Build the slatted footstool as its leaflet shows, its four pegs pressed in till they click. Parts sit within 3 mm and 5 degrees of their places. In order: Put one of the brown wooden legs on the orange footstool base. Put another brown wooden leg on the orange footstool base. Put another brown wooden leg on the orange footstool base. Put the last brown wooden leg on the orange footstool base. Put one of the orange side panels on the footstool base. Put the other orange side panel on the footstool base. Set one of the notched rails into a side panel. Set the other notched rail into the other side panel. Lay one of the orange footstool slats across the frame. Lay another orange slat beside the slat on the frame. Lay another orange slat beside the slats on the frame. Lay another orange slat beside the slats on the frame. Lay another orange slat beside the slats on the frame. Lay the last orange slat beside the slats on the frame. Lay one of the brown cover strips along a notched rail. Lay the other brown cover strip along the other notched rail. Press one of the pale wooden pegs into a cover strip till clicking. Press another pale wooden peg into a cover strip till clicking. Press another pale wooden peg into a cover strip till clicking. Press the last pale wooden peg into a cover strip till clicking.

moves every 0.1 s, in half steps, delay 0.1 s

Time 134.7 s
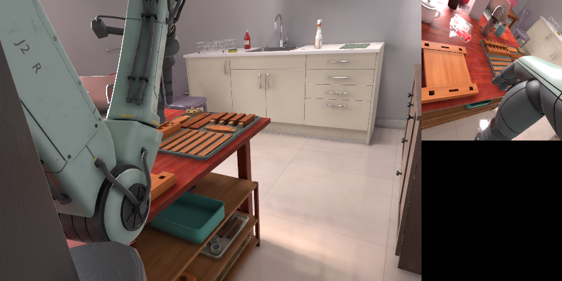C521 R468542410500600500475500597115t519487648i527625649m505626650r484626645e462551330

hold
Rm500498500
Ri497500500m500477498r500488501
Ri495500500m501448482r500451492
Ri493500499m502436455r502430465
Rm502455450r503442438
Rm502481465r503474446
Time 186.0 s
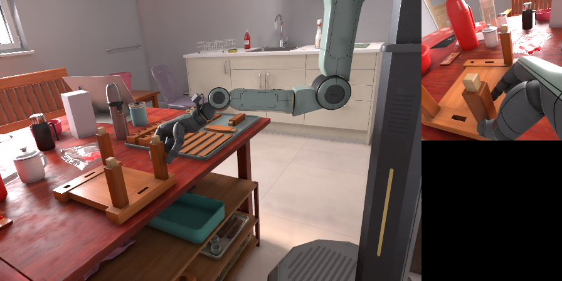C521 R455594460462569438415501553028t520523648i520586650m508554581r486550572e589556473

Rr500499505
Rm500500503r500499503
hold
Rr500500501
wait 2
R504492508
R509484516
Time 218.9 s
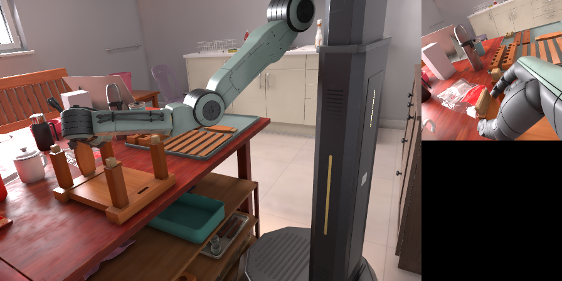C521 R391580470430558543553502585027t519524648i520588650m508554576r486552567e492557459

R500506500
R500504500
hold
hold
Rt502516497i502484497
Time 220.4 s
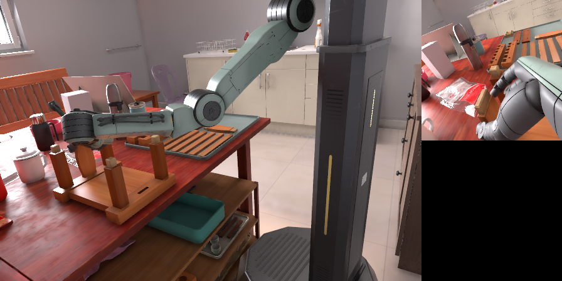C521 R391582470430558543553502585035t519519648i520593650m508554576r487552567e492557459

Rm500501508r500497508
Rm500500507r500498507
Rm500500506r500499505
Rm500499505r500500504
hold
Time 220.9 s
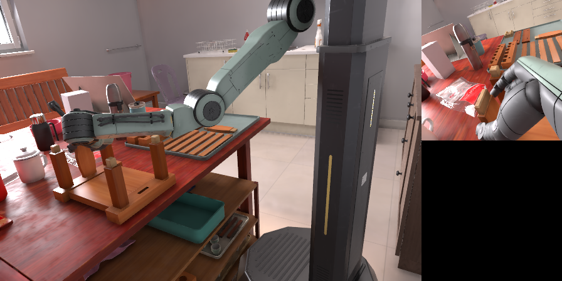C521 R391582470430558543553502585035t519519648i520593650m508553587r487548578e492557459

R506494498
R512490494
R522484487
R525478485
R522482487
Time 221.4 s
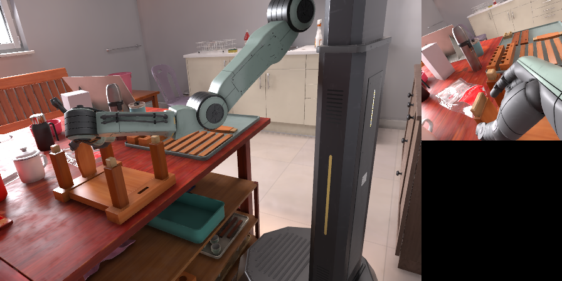C521 R395579468430558542553502585035t519519648i520593650m508552589r487548580e494559459

R514490493
R506496498
hold
hold
R500496500
R500488500e500486500
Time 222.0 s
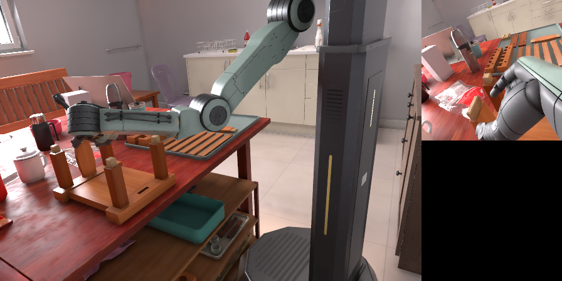C521 R397577467430558543553502585035t519519648i520593650m508552589r487548580e496560458

R500474500e500472500
R500462500e500462500
R502452500e500460500
R500450500e498458500
R500456500e500460500
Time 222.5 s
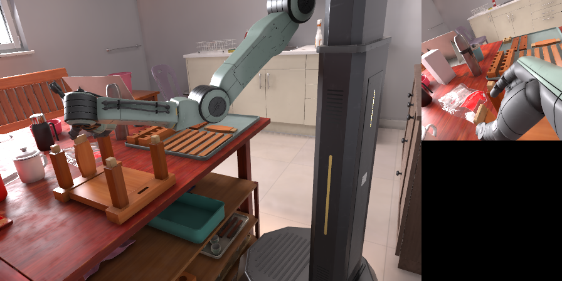C521 R397568467430558543553502585035t519519648i520593650m508552589r487548580e496553458

R500460502e500460500
R500462500e500460500
R500462500e500460500
R500462500e500462500
R500462500e500462500
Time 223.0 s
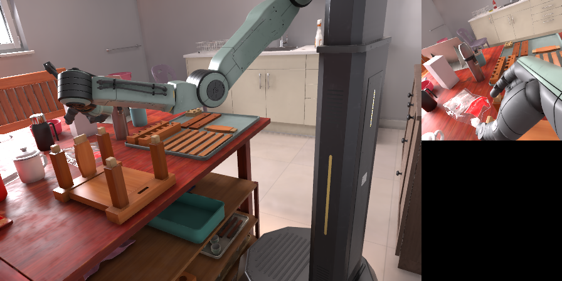C521 R397557467430558543553502585035t519519648i520593650m508552589r487548580e495541458

R502462500e500462500
R502460500e500460500
R500460500e500460500
R500464502e500462500
R500472502e502464502
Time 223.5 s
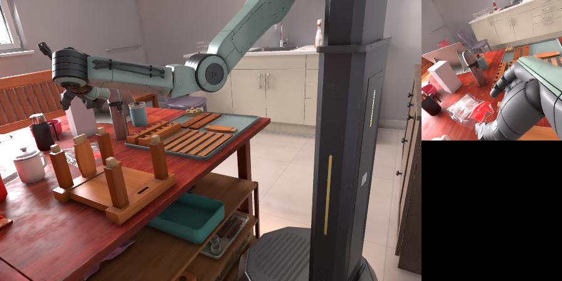C521 R397546467430558543553502585035t519519648i520593650m508552589r487548580e495530457

R500486500e502476502
hold
hold
hold
hold
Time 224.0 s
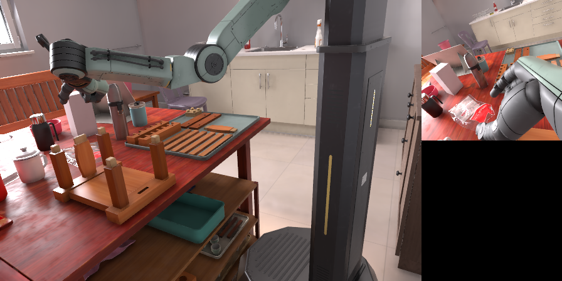C521 R397542467430558543553502585035t519519648i520593650m508552589r487548580e496525458

R502498502500498498500i499501500
R506498508500494494500t500496500i499504500
R513498516500490490500t500495500i500505500
R521498525501482482500
R527500533503476476500
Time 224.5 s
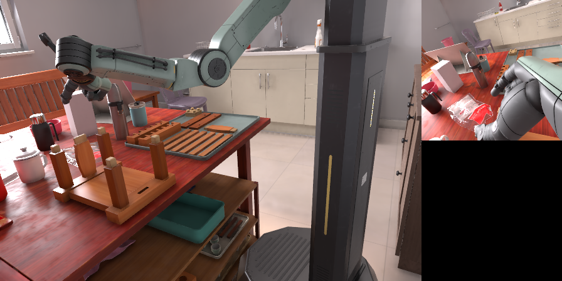C521 R399542469431562538548499588041t519515648i519598650m508552589r487548580e498528459

R529498535503476476500
R529498535503476476500
R529500533503474476500
R527500533503474476500
R527500533503476474500
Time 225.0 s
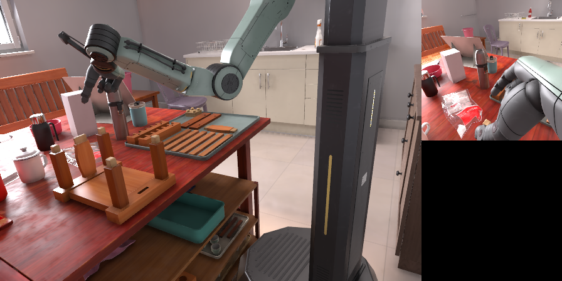C521 R407543478440577523522488597042t519514648i520598650m508552589r487548580e507541468

R527500533503476474500
R527500533503476474500
R527500533503474476500
R529502535503474476500
R529502533503474476500
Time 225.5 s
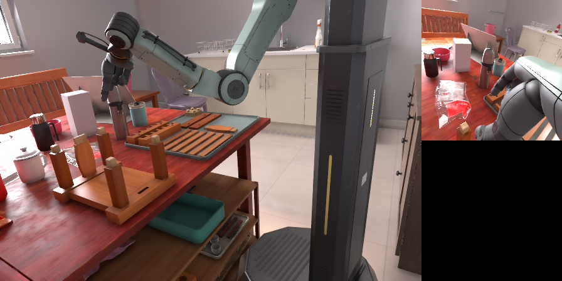C521 R416543487456589513494483598042t519514648i520598650m508552589r487548580e512547476

R529502535503474478500
R529504537501472480500
R531506537501470480500
R533508539501470482500
R535510539501470484500
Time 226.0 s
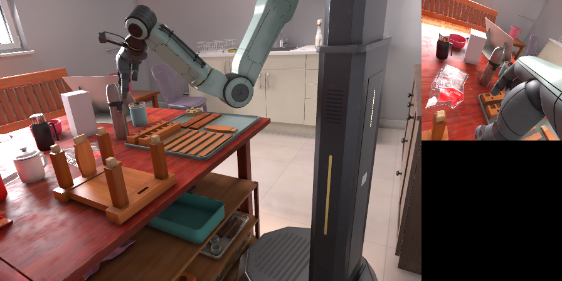C521 R425545496473596505464485592042t519514648i520598650m508552589r487548580e517551484

R535510539499470484500
R536512541499468486500
R538514543499468486500
R540514543498468488500
R540516543498466488500
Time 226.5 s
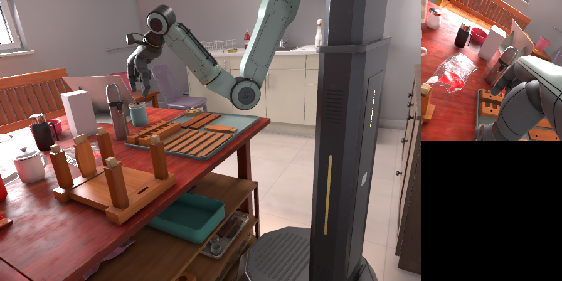C521 R436548507486599498436492576042t519514648i520598650m508552589r487548580e524556493

R540518545498466488500
R540518545498466490500
R540520543500466492500
R540522541500466492500
R540522541500466492500
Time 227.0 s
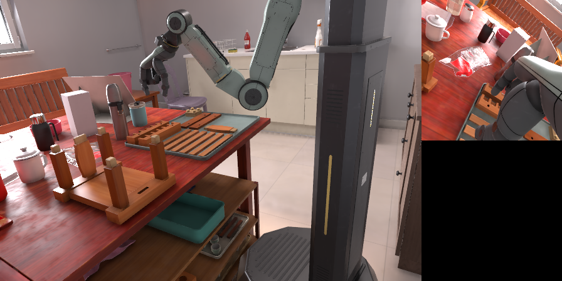C521 R448554519497600494414500551042t519514648i520598650m508552589r487548580e534560502

R540524543500466494500
R540528543500466496500
R540528543502464496500
R542530541502464496500
R540532541502466496500
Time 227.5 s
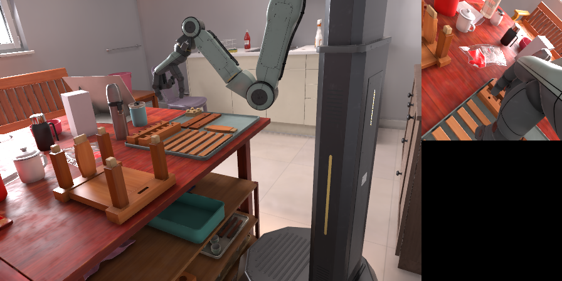C521 R459561531504600496402505518042t519514648i520598650m508552589r487548580e543562508

R540532541502466498500
R542534541504464500500
R541534539504466500500
R539534539506468502500
R539534537508468504500
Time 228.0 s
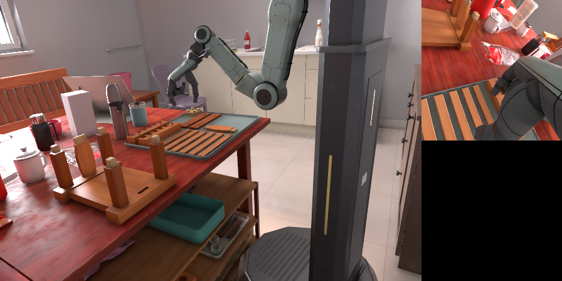C521 R470570543505600500401505485042t519514648i520598650m508552589r487548580e550563510

R539534537510468504500
R539534535512470506500
R537536535514472509500
R537536533516474511500
R539536531517474513500
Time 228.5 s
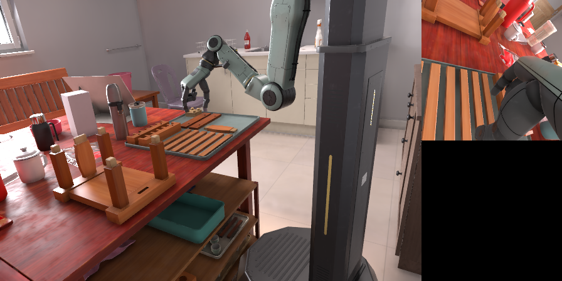C521 R481580553496599512410501457042t519514648i520598650m508552589r487548580e557564508

R537536531519476515500
R537538531521478517500
R537538531521478517500
R537538531521478517500
R537538531521476519500
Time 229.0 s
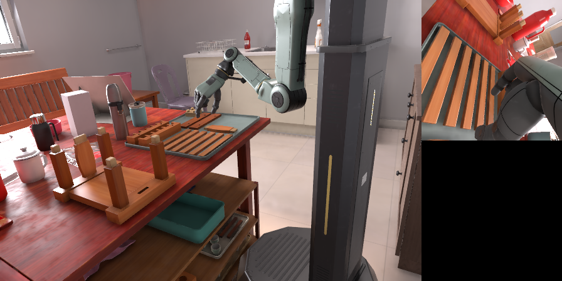C521 R490590562475593526422497438042t519514648i520598650m508552589r487548580e564565500

R537538531521476519500
R537540531521478519500
R537540531523478519500
R537540531523478517500
R535538531521480515500
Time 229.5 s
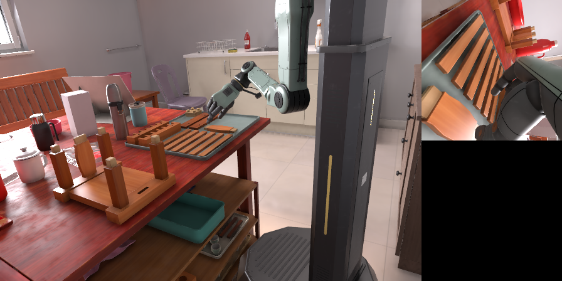C521 R501602572448578536440497420042t519514648i520598650m508552589r487548580e566565497

R527528525515484513500
R517518515510488508500
R508508508
R502502502502500500500
hold
